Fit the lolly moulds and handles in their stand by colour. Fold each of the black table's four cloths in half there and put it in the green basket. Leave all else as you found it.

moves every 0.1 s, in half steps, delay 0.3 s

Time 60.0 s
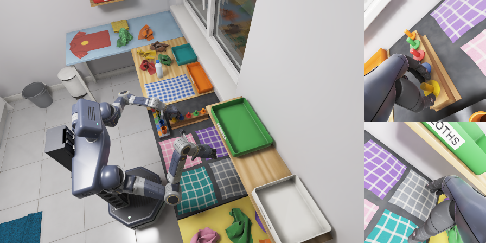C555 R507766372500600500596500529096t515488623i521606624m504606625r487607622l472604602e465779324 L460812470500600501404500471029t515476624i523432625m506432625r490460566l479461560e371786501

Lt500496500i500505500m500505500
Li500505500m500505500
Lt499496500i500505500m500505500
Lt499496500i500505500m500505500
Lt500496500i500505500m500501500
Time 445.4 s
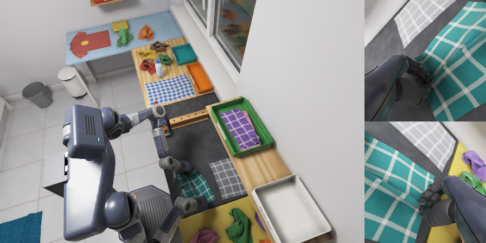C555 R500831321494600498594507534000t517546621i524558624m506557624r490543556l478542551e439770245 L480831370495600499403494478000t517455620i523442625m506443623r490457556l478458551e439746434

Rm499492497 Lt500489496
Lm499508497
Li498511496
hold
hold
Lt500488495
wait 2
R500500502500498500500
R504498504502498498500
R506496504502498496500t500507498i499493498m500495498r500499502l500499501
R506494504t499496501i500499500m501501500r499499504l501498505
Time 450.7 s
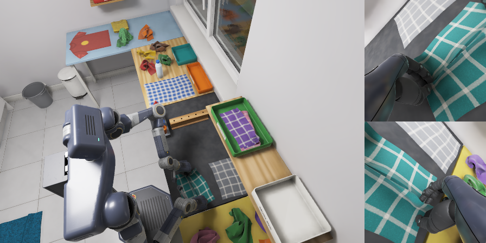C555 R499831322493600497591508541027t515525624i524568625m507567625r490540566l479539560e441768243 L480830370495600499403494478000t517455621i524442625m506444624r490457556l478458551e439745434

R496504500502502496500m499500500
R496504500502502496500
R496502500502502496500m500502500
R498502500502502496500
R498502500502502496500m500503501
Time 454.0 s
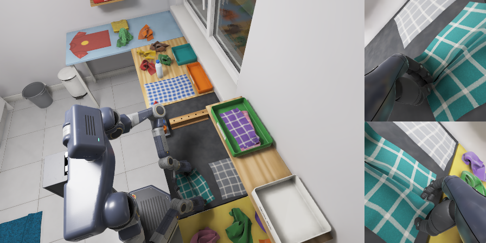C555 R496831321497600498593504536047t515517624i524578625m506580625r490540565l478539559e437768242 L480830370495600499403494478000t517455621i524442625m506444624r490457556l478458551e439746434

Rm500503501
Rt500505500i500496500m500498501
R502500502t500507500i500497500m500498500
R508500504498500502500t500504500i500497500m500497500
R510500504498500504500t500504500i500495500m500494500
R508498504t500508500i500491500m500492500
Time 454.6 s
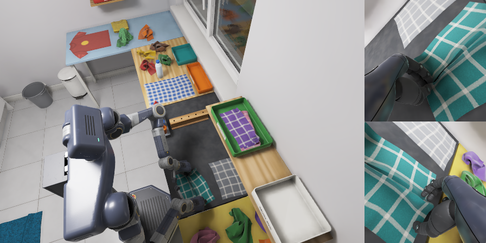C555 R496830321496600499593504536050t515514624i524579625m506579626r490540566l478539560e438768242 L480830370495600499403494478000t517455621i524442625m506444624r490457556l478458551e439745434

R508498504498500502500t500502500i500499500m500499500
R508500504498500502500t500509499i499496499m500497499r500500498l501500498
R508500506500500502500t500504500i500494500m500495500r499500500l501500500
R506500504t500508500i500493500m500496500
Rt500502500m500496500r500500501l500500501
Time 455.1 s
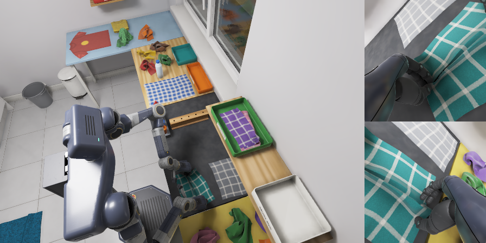C555 R499830322493600497593508536035t515522624i524573625m506572625r490540566l479539559e441769245 L480830370495600499403494478000t517455621i524442625m506444624r490457556l478458551e439746434

R500500500502500496500t500503500i500496500m500496500
R498500498t500503500m500498500
R498500498502500496500t501511497i499494498m500496498r500501498l500500498
Rt502519494i499490497m500492497r500500497
R498500500500500496500t502519494i499490497m500491497l501500497
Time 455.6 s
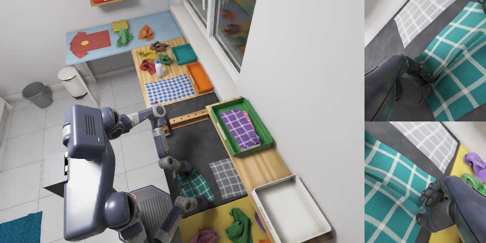C555 R500831323494600498593506536022t515528624i524565625m506565625r490540566l479539559e441770245 L480830370495600499403494478000t517455621i524442625m506444624r490457556l478458551e439746434

R498500500502500496500t501512496r500500497
R498500500502500496500i499495499m500496499r500500497l501501498
R498502500502500496500t500503499i499496499m500498500l500500498
Rt499501500i499497500m500499501r500500498l500500498
R498500498500500498500t499498501i500499500m500501501r499500500l501500500
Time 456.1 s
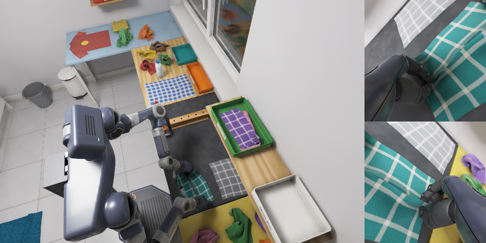C555 R500831323498600499593503536000t517543620i523558624m506557622r490540562l479540556e439770244 L480830370495600499403494478000t517455621i524442625m506444624r490457556l478458551e439746434

R498500498502500496500t499493503i500502501m500503502r500500502l500500502
Rt499495502m500502501r500500506l500499505
R498500500500500500500t500504499i500498499m500498499r500500503l500500502
R498500500t501513496i499493498m500494498r500501498l500501498
Rt501512496i499494498r500500497l501500497
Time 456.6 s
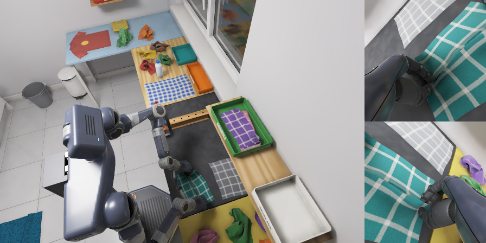C555 R500831323500600500593500536004t516539622i523558625m506559624r490540562l479540556e438770244 L480830370495600499403494478000t517455621i524442625m506444624r490457556l478458551e439745434

Rt501510496i499495498m499495498r500500497l501501498
Rt501513495i499493498m499494498r500500497l501501498
R498500498l500500498
Rm500494498r500500497l500500498
Rt502513494i499492497m500493497r500501497l500500498
Rt502514494i499491497
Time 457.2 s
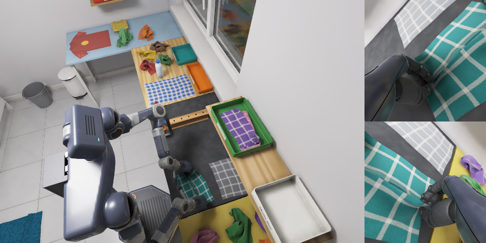C555 R500831323500600500593500536000t516543622i523556624m506556623r490540560l479541554e438770244 L480830370495600499403494478000t517455621i524442625m506444624r490457556l478458551e439746434

Rl500501498
Rr499501499
Rl500501499
Rr499501499
Rr500502499
hold
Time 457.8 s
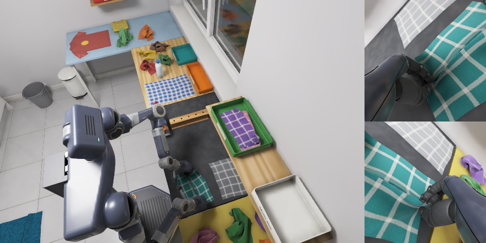C555 R500831323500600500593500536000t516543622i524556625m506555624r490542556l478542551e438770244 L480830370495600499403494478000t517455621i524442625m506444624r490457556l478458551e439746434

hold
R496492498 L494498496
R496484498 L496490496
R496478500m500493497 L500482498
R496474500 L500476502m500507496
R494470500500500502500 L500470504500500498500e504482508
R492466498498500502500t501515494 L500466504e504480508
R490464498498500502500 L498464502500502498500m499507497e502482508
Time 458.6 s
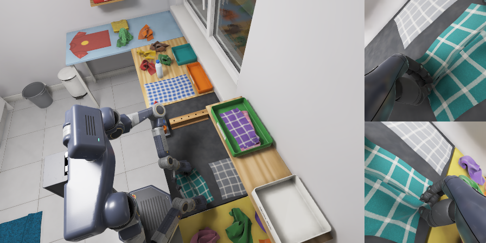C555 R500828322500600500593500536000t516543622i524556625m506555623r490543556l478542551e438769243 L480828369494600498403494478000t517455621i525443625m506445624r490457556l478458551e439745435

R488464499 L498464502502502496500e502482510
R488464499500500502500i498491497m499493497 L496464502e502482508
R490462498498500502500 L496462500e502482508
R490462498 L496462500i497511496e502482508
R488462499500500502500t501516493 L496462500e502482508
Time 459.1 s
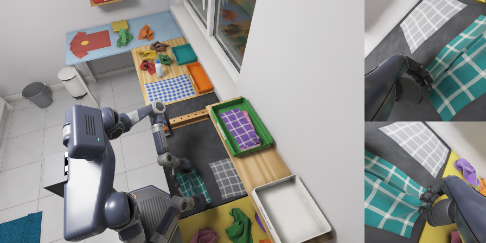C555 R498820322498600499593502536000t516543622i524556625m507555624r490543556l478542551e439768242 L480820370496600499402496479000t517455621i525443625m506446624r490457556l478458551e440740437

R490460498i498491496 L496460500e502482508
R490460498 L494460500t500488495e502480508
R490464498 L494464500
R490470498m500493496 L496470498
R494482498 L496482500
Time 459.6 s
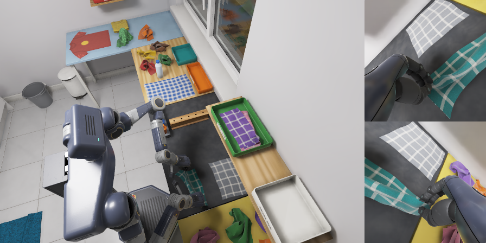C555 R495809322497600499593503536000t516543623i524555625m506554624r490543556l478542551e440766241 L479809370497600499402496479000t517455621i524443625m506446624r490457556l478458551e441735440

L498494500m500507497
hold
hold
hold
hold
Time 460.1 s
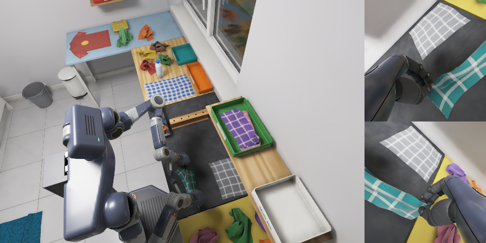C555 R494803321497600499593504536000t516543622i523556625m507554624r490543556l478542551e441766241 L478803370496600499402496479000t517454622i524443625m506446624r490457556l478458551e441732441

hold
hold
hold
hold
hold
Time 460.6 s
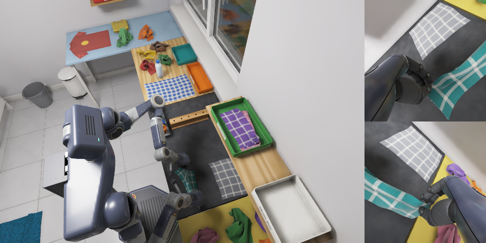C555 R494803321496600499593504536000t516543622i523556625m507554624r490543556l478542551e441766241 L479803370496600499402496479000t517455622i524443625m506446624r490457556l478458551e441732441

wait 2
R496498500498500502500 L496494500498500504500
R494496500498498506500 L496488500496500508500
R494494500498498506500 L496486500496500510500
R494494498496500508500 L496486498496500510500
R494494498498500508500 L494486498497500512500
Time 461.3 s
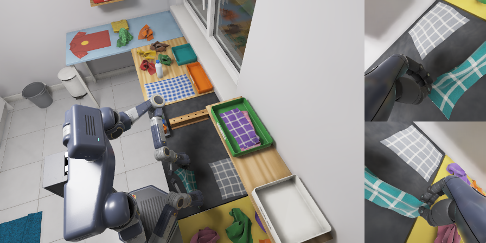C555 R493803321495600498593505536000t516543622i523556625m507554624r490543556l478542551e441766241 L478802370494600498402494479000t517455622i524443625m506446624r490457556l478458551e441732441

R494496498498500508500 L494486498497500512500
R494496498496500508500 L496486498497500512500e502486504
R494494500496500508500 L496486498497500512500e502484506
R494494500498500506500 L496486498497500512500e502486504
R494494498498500506500 L494486500497500512500
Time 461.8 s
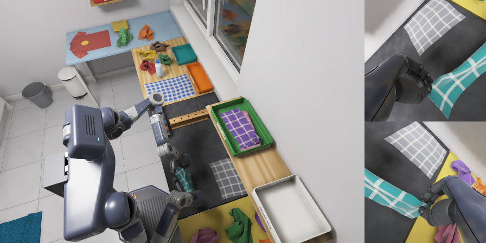C555 R492801321488599496592513536000t516543622i523556625m507554624r490543556l478542551e444767242 L477798370484598495404483479000t517455622i524443625m506446624r490457556l478458551e441729442

R494494498496500508500 L494486498496500510500
R494496498496500508500 L494486498496500510500
R496496500498500506500 L496486498496500510500
R496496500498500506500 L496488500496500510500
hold
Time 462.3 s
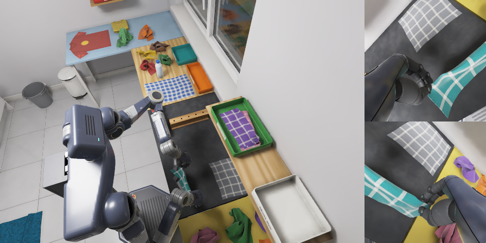C555 R491800321480598494591521536000t516543622i523556625m507554624r490543556l478542551e447767245 L476795369473596492406472480000t517455622i524443625m506446624r490457556l478458551e441726443

L498498500
hold
hold
hold
hold
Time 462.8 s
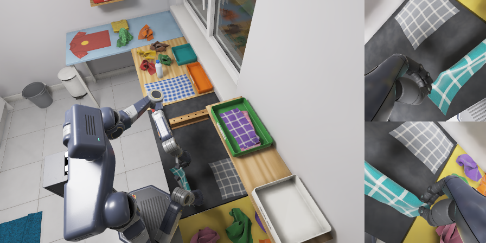C555 R490800321477597493590524536000t516543622i523556625m507554624r490543556l478542551e449767246 L475793369468594490408466480000t517455622i524443625m506446624r490457556l478458551e441725443

hold
hold
hold
hold
hold
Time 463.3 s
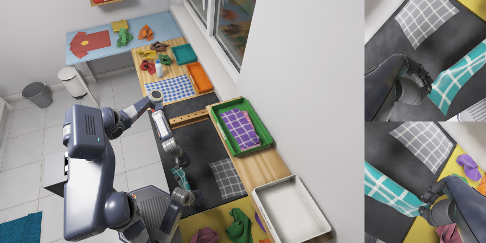C555 R490800321477597493590524536000t516543622i523556625m507554624r490543556l478542551e449767246 L475793369468594490408466480000t517455622i524443625m506446624r490457556l478458551e441725443

R504508502 L504506502
R512516505 L512512505
R514522507 L516516507
R514522507 L518516509
R514526507 L520518509500500498500
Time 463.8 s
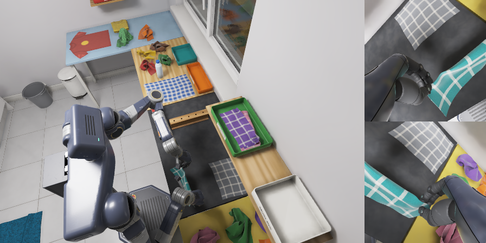C555 R491801321477597493590524535000t516543622i523556625m507554624r490543556l478542551e449767246 L476794369468594490408466481000t517455622i524443625m506446624r490457556l478458551e441726443

R516528507 L522520507e504502496
R516528507 L524520507502500496500
R516526505 L524520507
R514526505 L520524507502500494500
R514524505 L518526507504500490500
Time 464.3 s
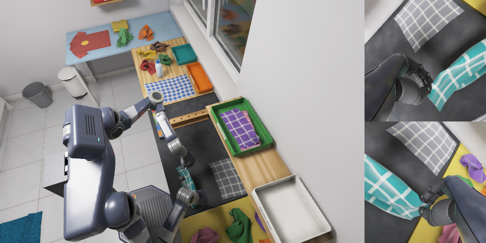C555 R496809323477597492590524536000t516543622i523556625m507554624r490543556l478542551e450768248 L483800372469595490407468480000t517455622i524443625m506446624r490457556l478458551e441727442

R514522505 L518526507503500488500
R512522503 L516526507503500488500
R512522503 L516526505503500488500
R512520505 L514528505503500488500e502512494
R512518503 L512526503504500490500
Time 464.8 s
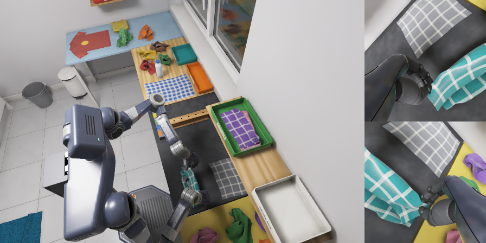C555 R500815324477597492590524536000t516543622i523556625m507554624r490543556l478542551e450769250 L489806373476597493405475480000t517455622i524443625m506446624r490457556l478458551e441730441

R510518504 L510524504504498490500
R510518504 L508524502503500488500
R510516504 L506524502503500488500
R510514502 L506524504504500490500
R508514502 L506524504502500490500
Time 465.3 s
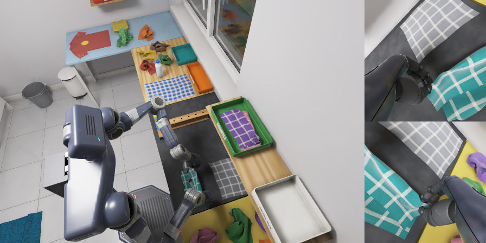C555 R505822326477597493590524536000t516543622i523556625m507554624r490543556l478542551e452770252 L494814375487599496403486479000t517455622i524443625m506446624r490457556l478458551e441736439

R508516504 L506524502502500490500
R506514504 L504520502504500490500e500512492
R504506500 L502510500
hold
hold
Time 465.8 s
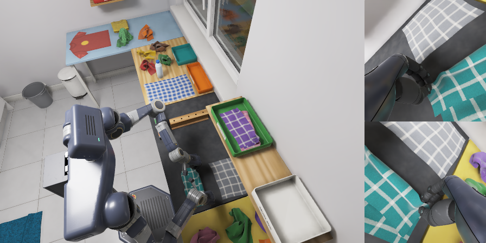C555 R507826326477597492590524536000t516543622i523556625m507554624r490543556l478542551e453771254 L496821376495600498402495479000t517455622i524443625m506446624r490457556l478458551e440740438

R498500500
L500500502
R500502500 L506506504500500502500
R502506500 L512510503498500504500
R504508502500500502500 L516512503498500506500
R504508502 L518514505498500506500
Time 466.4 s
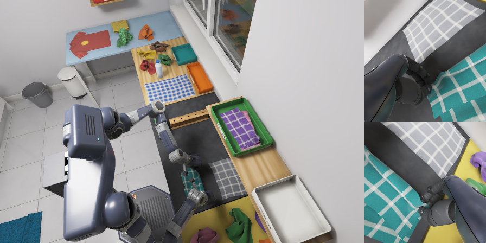C555 R508826326477597493590524536000t516543622i523556625m507554624r490543556l478542551e453771254 L497822376496600499402496479000t517455622i524443625m506446624r490457556l478458551e440740437

R504506500 L518512503498500504500
R502506500500500500500 L516510503498500504500
R502504502 L512510503498500504500
R502504502 L510510504498500502500
R502504502 L510510504498500502500
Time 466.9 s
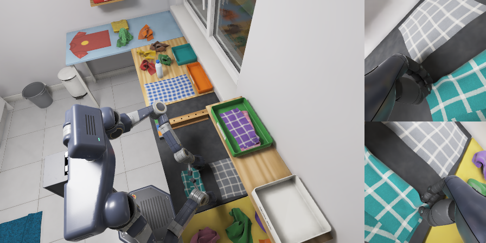C555 R509828327476597493590525536000t516543622i523556625m507554624r490543556l478542551e454771255 L501826377491600497403491479000t517455622i524443625m506446624r490457556l478458551e442741435

R502504502 L510510504
R502502500 L510510502500500502500
R502502500 L508510502500500504500e512496491
Le510494494
hold
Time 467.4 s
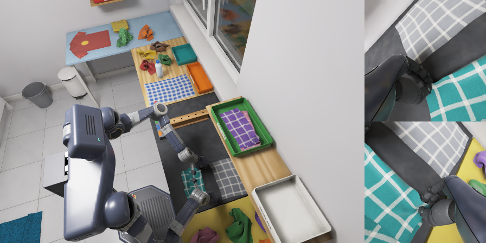C555 R510830327476597493590525536000t516543622i523556625m507554624r490543556l478542551e455771256 L505829378488599496403488479000t517455622i524443625m506446624r490457556l478458551e443741433

hold
hold
L500500500500500498500
R500498500500500496500m499493497 L500500500500500496500t500489495
R500498500502500494500t501510496i499493498m499495498r500499502l500499501 L500498502500500496500t500491496i498509497m500505497
R498498502502500494500t499501500i500498499m500499500r500498505l500499503 L498498502502500496500t500492497
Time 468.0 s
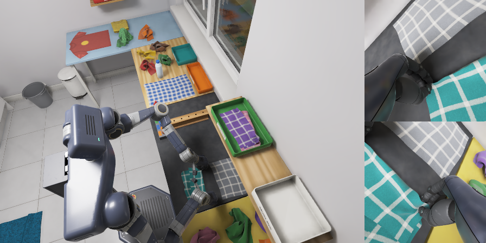C555 R511830327476597493590525536000t516543622i523556625m507554624r490543556l478542551e455771256 L506830378487599496403486479000t517455622i524443625m506446624r490457556l478458551e445741432

R498498502502500494500t499494501i500501500m500502501r500496507l501497506 L498498500502500496500t499495499i499507498m500503499r500501502l500501501
R498498500502500494500t499492502i500502500m500504501r500498507l501498507 L498500498502500496500t498503501i499503499m500499500r500502506l501502505
R500498500502500494500t499492502i500502501m500504501r500499505 L500500500502500496500t498508503i499500500m500497501l500501506
R500498502502500494500i500503501r500501503 L500498500500500496500t498510503i499499500m500496501l501502507
R500498500502500494500t500498500r500500502l500500501e496500496 L498498500500500496500t498509502m500496501r500500502
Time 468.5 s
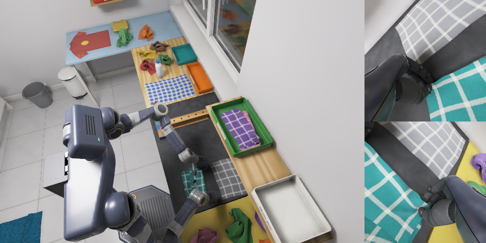C555 R511830327481598494591520536002t515539624i524557625m506556625r490540563l479539556e452772255 L506830378491600497403490479000t517455622i524443626m506446625r490459558l478459552e444742432

R498498500502500494500t500499500m500501500l500500501e496500494 L498500500502500496500t499504500r500500502
R498498500502500494500m500501500e494502496 L500500500502500496500r500500502
R500500500502500494500t500498500i500501500m500502500e492502498 L500498500502500496500i500499500m500499500r500500502
R500500500502500494500e492502498 L498498500502500496500r500500502
R498498500502500494500t500498500i500502500m500502500 L498498500500500496500t500501500i500498500m500499500r500500502
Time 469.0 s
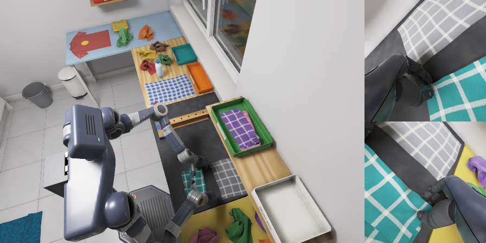C555 R512830328486599495592514536010t515534625i524559626m506559625r490540566l478539559e451772255 L507830378494600498402494479009t515466625i523442626m506441626r490459563l479461559e443742432

R498498500502500494500 L500498500500500496500
R498498500502500494500t500498500i500502500m500502500 L500498500502500496500t500502500i500498500m500498500
R498498502504500494500 L498500500502500496500
R500498500502500494500t500498500i500502500m500502500 L498500500502500496500t500502500
R500500500502500494500 L500498500502500496500i500499500
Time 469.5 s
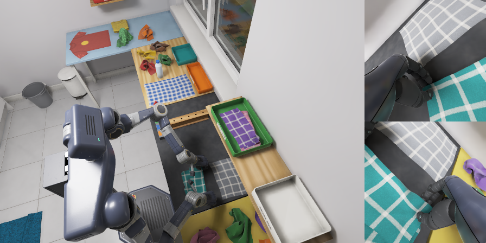C555 R512830328492600497593509536014t515532625i524561626m506562625r490540566l478539560e448773254 L507830378498600499402497479011t515466624i523440626m506440626r490460566l479461559e443743433

R500498500502500494500t500498500i500502500m500502500 L500498500500500496500i500499500m500499500
R498498500502500494500m500501500 L498498500500500496500
R498498502502500494500t500498500i500502500m500502500 L498498502502500496500t501501500i500499500m500499500
R500498500502502494500 L500498502502500496500m500499500
R498498500502500494500t500498500i500502500m500502500 L500498500502500496500t500502500i500498500m500499500
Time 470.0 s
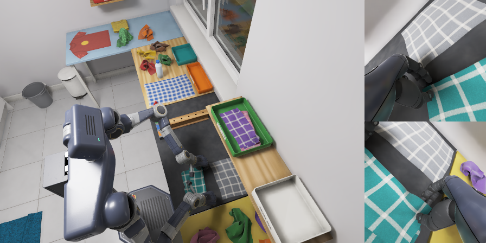C555 R513830328497600499593503537019t515530625i524564626m506564625r490540566l478539560e445773254 L508830378501600500402501479015t514468624i523438626m506438626r490460566l479461559e442744433

R498496500504500494500 L498496500500498496500t500501500
R500494500504500494500t501498500i500502500m500502500 L498494500500500496500t500501500m500499500
R500496500502500492500 L498494500502500496500
R500496500502500492500t500497500i500503500m500503500 L498496500502500496500t500501500m500499500
R498496500504500494500t500498500m500502500 L498496498
